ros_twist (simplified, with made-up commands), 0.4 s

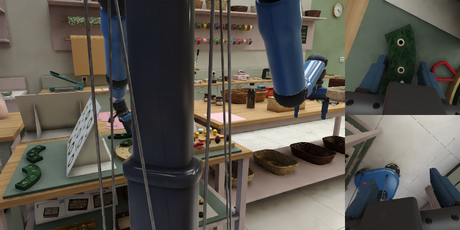R 554 -414 211, 0 0 -100, 0 -100 0, 94. L 591 488 38, 29 -19 -94, -55 -84 0, 58. Base. Camera -588 -192 466, 91 33 -24, 33 -94 -1

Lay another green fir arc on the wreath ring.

right_twist: {linear: {x: 0.000, y: 0.000, z: 0.000}, angular: {x: 0.00, y: 0.00, z: 0.00}}
right_gripper: {position: 0.094}
left_twist: {linear: {x: 0.000, y: 0.001, z: -0.007}, angular: {x: 0.00, y: 0.00, z: 0.00}}
left_gripper: {position: 0.058}
cmd_vel: {linear: {x: 0.000, y: 0.000}, angular: {z: 0.000}}
